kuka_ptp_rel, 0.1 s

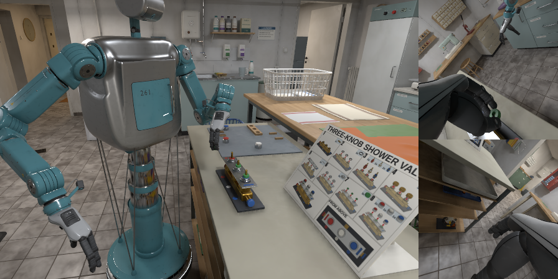R joints -28 48 10 102 45 -36 5, 331 -461 798, 0 0 -100, 100 0 0, 96, tips 15 -12 123, 21 106 124, 4 106 125. L joints 21 14 -24 120 41 -94 -22, 388 73 957, 0 0 -100, -44 90 0, 13, tips 15 -31 125, 24 -60 125, 6 -57 125. Torso joints 377. Base. Camera 915 -680 1337, -56 75 -36, 80 60 1

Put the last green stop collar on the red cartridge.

L: PTP_REL {A1 1.15, A2 1.14, A3 1.60, A4 -2.27, A5 2.02, A6 0.40, A7 -1.91}
L: GRIP(0.0)
